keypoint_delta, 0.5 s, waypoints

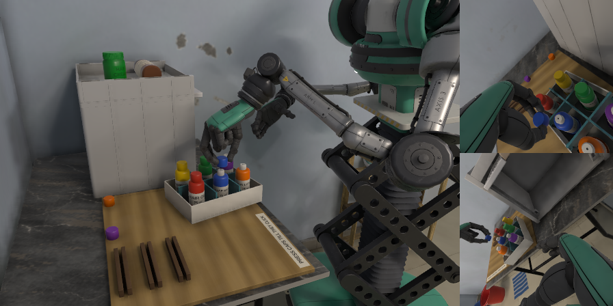R 140 312 1055, 12 20 -97, -93 37 -4, 96, tips 15 -12 123, 21 106 124, 4 106 125, -13 107 122, -28 104 102. L -15 299 734, 0 100 0, 97 0 24, 19, tips 15 -29 124, 24 -63 125, 6 -63 125, -10 -42 56, -22 -41 51. Base. Camera 1146, 0 37 93, 100 -1 0

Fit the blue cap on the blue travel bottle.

R500500500500500500500500500t500500500 L497500523486501496516501503t501488497i499506498m500506497r500500500l501500500 B500500500
